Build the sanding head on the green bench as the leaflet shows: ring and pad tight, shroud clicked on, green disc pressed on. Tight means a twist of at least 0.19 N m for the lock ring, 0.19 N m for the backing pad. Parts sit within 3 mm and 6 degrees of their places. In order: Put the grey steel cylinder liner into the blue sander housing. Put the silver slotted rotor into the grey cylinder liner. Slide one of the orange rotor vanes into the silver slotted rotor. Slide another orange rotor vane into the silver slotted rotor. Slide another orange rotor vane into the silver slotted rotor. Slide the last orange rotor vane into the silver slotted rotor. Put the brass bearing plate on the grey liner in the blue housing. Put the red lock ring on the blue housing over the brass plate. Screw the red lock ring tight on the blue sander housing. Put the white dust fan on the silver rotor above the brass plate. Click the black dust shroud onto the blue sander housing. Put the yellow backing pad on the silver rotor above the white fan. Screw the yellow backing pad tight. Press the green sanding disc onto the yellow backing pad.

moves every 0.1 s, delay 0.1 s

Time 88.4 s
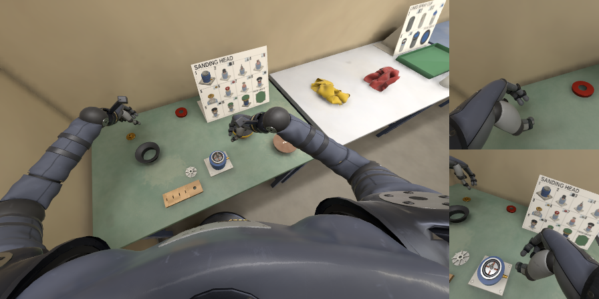C561 R508623335463592486467501594005t516533625i516561625m507544575r490540566l479539560e603600281 L392637367525595521551506414033t515477625i524428625m506429625r490460566l479461560e377591256

R533486520493497517500 L467524499492509512500t500494498i500503499m500503499l500500499
R531487519494498516500 L470523500493509511500t500501500i500501500m500500501l500500499
R527489516495499515500 L474521500493508510500l500499500
R523489514496499512500 L478518499494506508500l500500501
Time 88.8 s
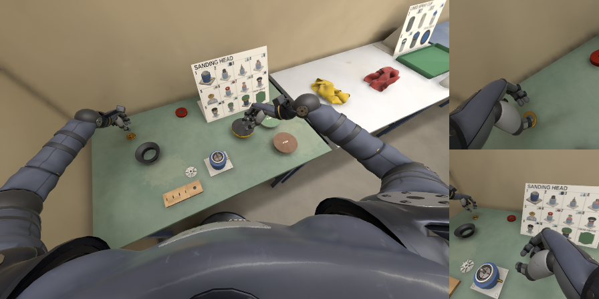C561 R522616343442578476463501593005t516533625i516562625m507544575r490540566l479539560e615590275 L376648366509599507537503407026t515472623i524432625m506432625r490460566l479461559e377588261

R520488512497499508500 L484516499496504506500
R516489510498499504500 L491516500498503504500
R512491507499500502500 L496515500
R508494504 L499511500
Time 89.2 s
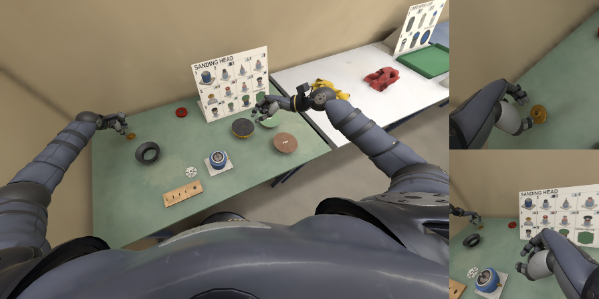C560 R531611348433569472462500592005t516533625i516562625m507544575r490540566l479539560e618587274 L369656366500600500530500405029t515475624i524431625m506431626r490460566l479461560e380589265

R504497501
L500501499
hold
L500500500
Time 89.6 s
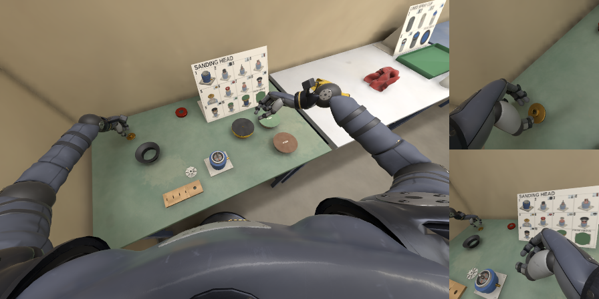C560 R533609350432568472462500592005t516533625i516562625m507544575r490540566l479539560e618586274 L369659366500600500530500405029t515475624i524431625m506431626r490460566l479461560e381590265

L501502501
L504508501
L505513500
L503513499
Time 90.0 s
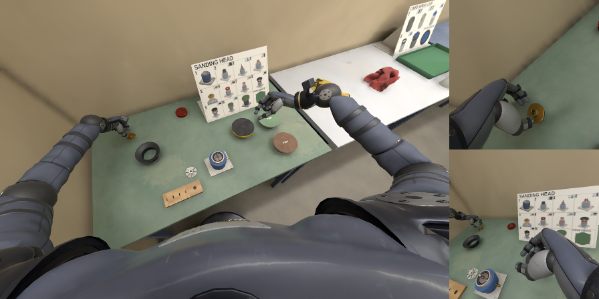C560 R533609349432568472462500592005t516533625i516562625m507544575r490540566l479539560e618586274 L369660366500600500530500405029t515475624i524431625m506431626r490460566l479461560e382590266

L501510500t500496500i500505500m500506500
L500507500
L500504500i500505500m500506500
R500500500 Lt500497501i500506500m500506500
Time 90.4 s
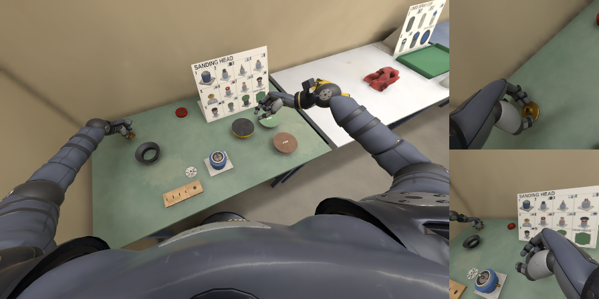C561 R533610349432568472462500592005t516533625i516562625m507544575r490540566l479539560e618586274 L370665366500600500530500405023t515473624i524435626m506435626r490460566l479461560e384592267

Lt500497500m500506500
Lt500501500i500506500m500506500
Li500506500m500501500
Li500506500m500500499
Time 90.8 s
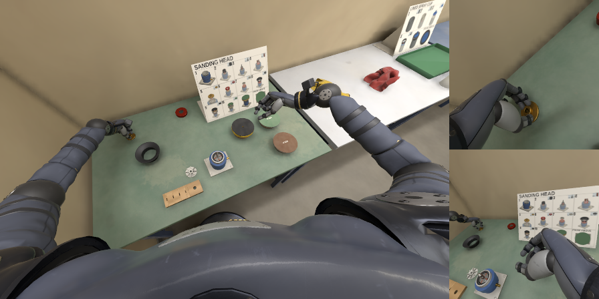C560 R533610350432568472462500592005t516533625i516562625m507544575r490540566l479539560e618586274 L370665366500600500530500405016t515472625i524440626m506440626r490460566l479461560e384592267

Lt500494499i499502499m500503499
Lt501485497i498504498m500507497r500500498l500500498
L500501499t502478494i498507496m499510496r500500497l501500497
Lt501483495i499507497m499508496
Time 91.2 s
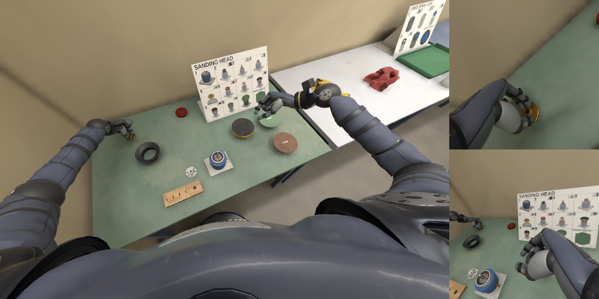C560 R533610350432568472462500592005t516533625i516562625m507544575r490540566l479539560e618586274 L370665366500600500530500405014t515472624i524443626m506442626r490460565l479461560e384592267

Lr500500497l501499497
L500495500t501486496r500500497
L501483500l500500498
L508474498r500500497l500500498
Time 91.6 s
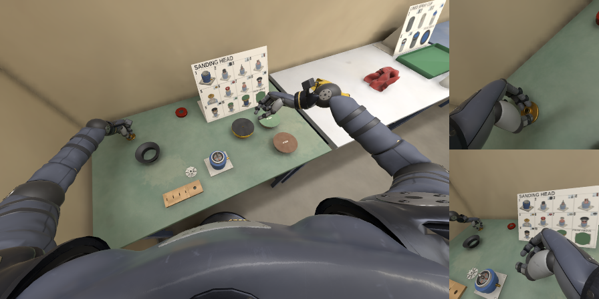C561 R533610349432568472462500592005t516533625i516562625m507544575r490540566l479539560e618586274 L370664366500600500530500405013t515470624i524443625m506442625r490460561l479460556e383592266

L522474493500503500500l500500498
L537480487500505500500t501483495i498508497m500509496r500499497l500499498
L546485484500506500500t501481494i498509497m500510496l500499498e491498484
L549488483500506500500t501479493m500511495l500499498e493499487
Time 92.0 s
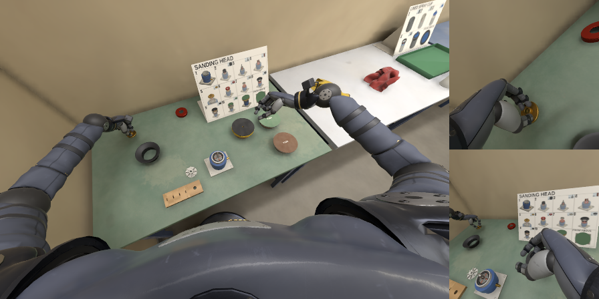C560 R533610350432568472462500592005t516533625i516562625m507544575r490540566l479539560e618586274 L379654363500600500526500404013t515470624i524444625m506442625r491459558l479460553e379590261

L550489483500506499500r499499499e496501490
L551490483499506499500t502479493i497509496r499499499l500499499
L551489483499507500500m499512494
L552488483500507500500
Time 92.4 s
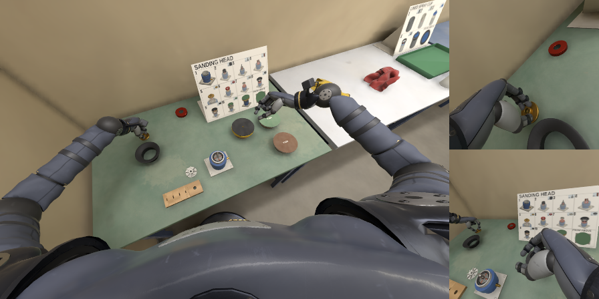C561 R533609349432568472462500592005t516533625i516562625m507544575r490540566l479539560e618586274 L401649355500600500518500402012t515470624i524444625m507442626r490458557l478459551e377591256

L552489483500506499500
L551489483499506499500
L550489483499507500500
L551489483500507500500e510508509
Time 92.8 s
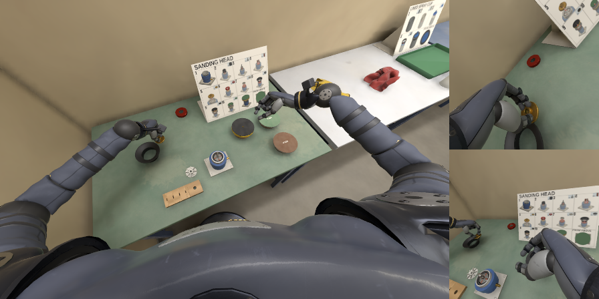C560 R533609350432568472462500592005t516533625i516562625m507544575r490540566l479539560e618586274 L423644347500600500508500400012t515470624i524444625m506442625r490458556l478458551e379594256

L551489482500506500500e513508511
L551488482499506500500
L551488483499506500500
L550488484500507500500
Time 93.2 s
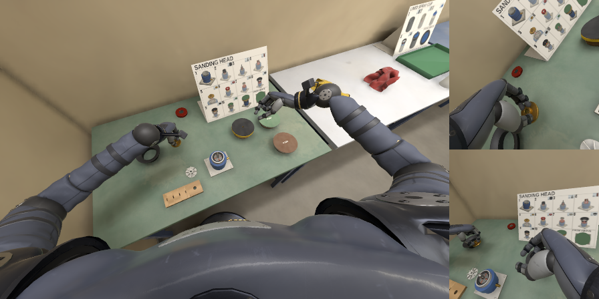C561 R533610350432568472462500592005t516533625i516562625m507544575r490540566l479539560e618586274 L446640339500600500498500400012t515470624i524444625m506442625r490458556l478458551e385599260

L551489483500507499500
L550489483500506499500
L550489483500506500500e529510520
L548489484500506500500
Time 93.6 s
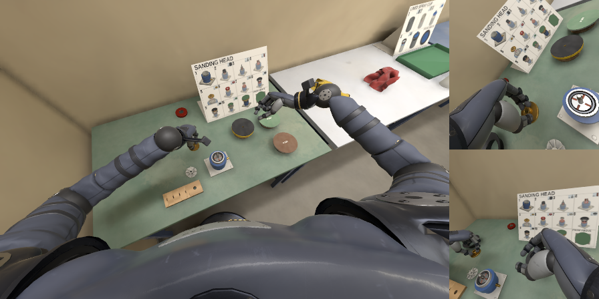C561 R533610349432568472462500592005t516533625i516562625m507544575r490540566l479539560e618586274 L468635331500600500489500401012t515470624i524444625m506442625r490458556l478458551e396605267

L543490485499505500500
L535493488499505500500
L526497491500504500500
L516502494
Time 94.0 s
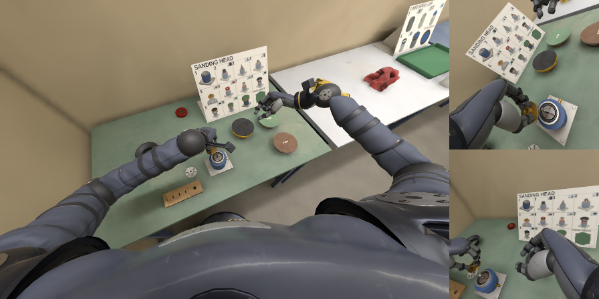C561 R533610349432568472462500592005t516533625i516562625m507544575r490540566l479539560e618586274 L486631325500600500481500402012t515470624i524444625m506442625r490458556l478458551e409608274

L507507497
L502509499
L500505499i498508497r500499499
hold
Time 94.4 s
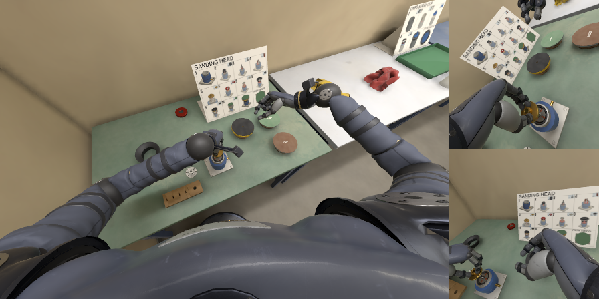C561 R533610350432568472462500592005t516533625i516562625m507544575r490540566l479539560e618586274 L491633323500600500479500402012t515470624i524444625m506442625r490458556l478458551e413609274

hold
L500501501
L500503502
L500506502
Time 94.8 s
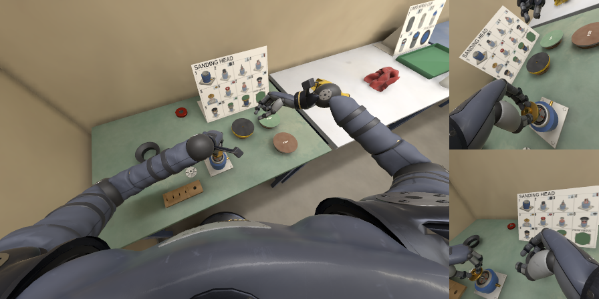C561 R533610350432568472462500592005t516533625i516562625m507544575r490540566l479539560e618586274 L491634323500600500479500402012t515470624i523443625m506442625r490457556l478458551e412610274

L500507501
L500508500
L500508499
L500510499
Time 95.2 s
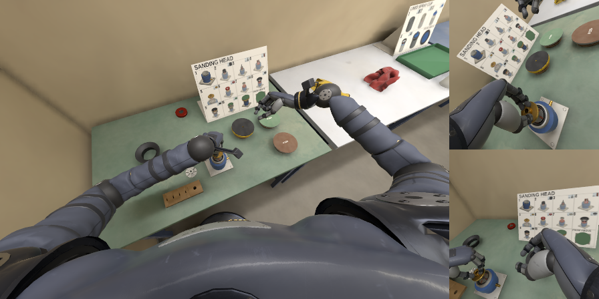C561 R533610349432568472462500592005t516533625i516562625m507544575r490540566l479539560e618586274 L491637324500600500479500402012t515470624i523443625m506442625r490457556l478458551e412610273

L500512500
L499513500e497500497
L499513500e497500498
L500510500
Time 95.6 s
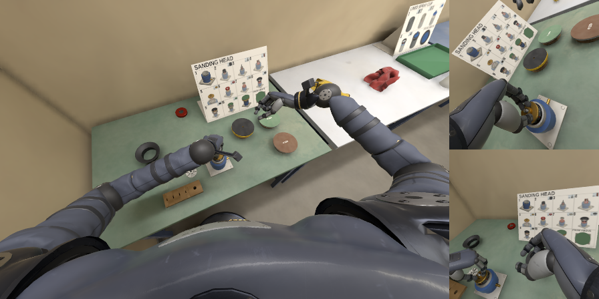C561 R533610350432568472462500592005t516533625i516562625m507544575r490540566l479539560e618586274 L491642324500600500479500402012t515470624i523443625m506442625r490457556l478458551e412611271

L500507500t500479493i499508497m499512494
L500503500
hold
hold
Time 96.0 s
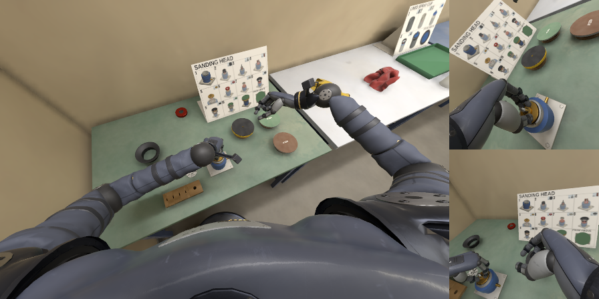C560 R533610350432568472462500592005t516533625i516562625m507544575r490540566l479539560e618586274 L491645324500600500479500402012t515470624i524444625m506443625r490457556l478458551e411611270

hold
Lt500489497i499504499m500506497
Lt500499500i500499500m500500501
Lt500501500i500498500m500498500
Lt500502500i500497500m500497500
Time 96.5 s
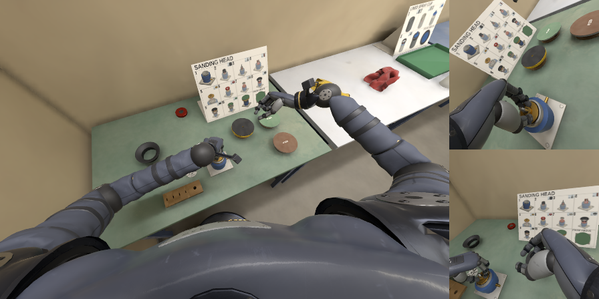C560 R533610350432568472462500592005t516533625i516562625m507544575r490540566l479539560e618586274 L491645324500600500479500402014t515471625i524443625m505442625r490457556l478458551e411612270

L500499500t500503500i500497500m500496500
Lt500507500i500490500m500491500r500501502l500501501
Lt500507500i500490500m500491500r500503503l500500503
Lt500503500i500492500r500502506l500501503
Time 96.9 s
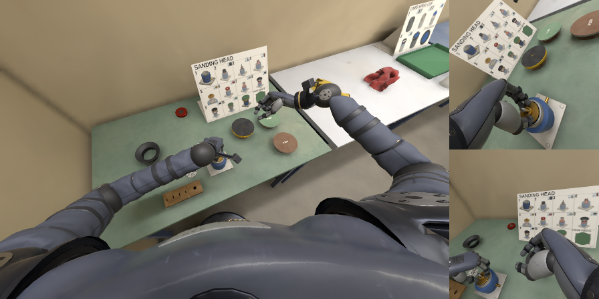C561 R533610350432568472462500592005t516533625i516562625m507544575r490540566l479539560e618586274 L491645324500600500479500402023t515475625i524438625m505437626r490458556l478458551e412611270

Lt500499500m501497500r500501504l501502506
hold
Lr500500502l500500503
Lr500500502l500500502
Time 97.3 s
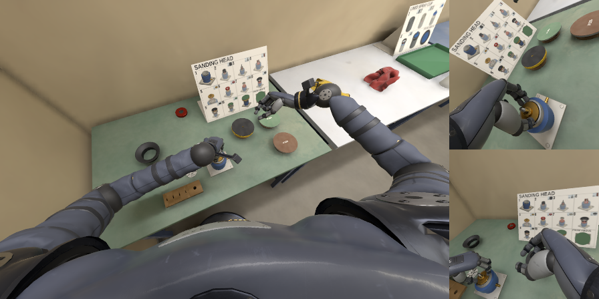C561 R533610350432568472462500592005t516533625i516562625m507544575r490540566l479539560e618586274 L491645324500600500479500402032t515477625i524430625m506430626r490460562l478461557e412611270

Lr500500502
Lr500500502
Lr500500502l501500501
L500497500r500500502
L500492500
L499483500
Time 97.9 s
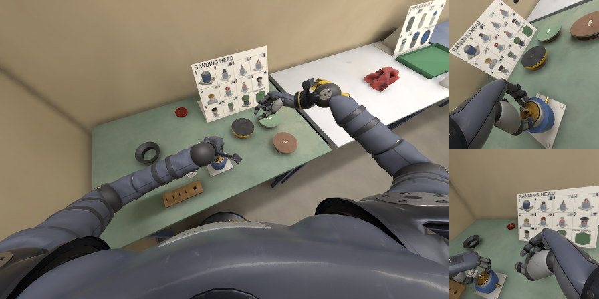C561 R533610350432568472462500592005t516533625i516562625m507544575r490540566l479539560e618586274 L491644324500600500479500402032t515477625i524430625m506430626r490460565l479461560e412611270

L498472501
L489471505500499500500t500507500i499492500m500492500
L474480511500495500500t500516500i499483500m500484500
L462489516500492500500t500523500i500477500m500477500
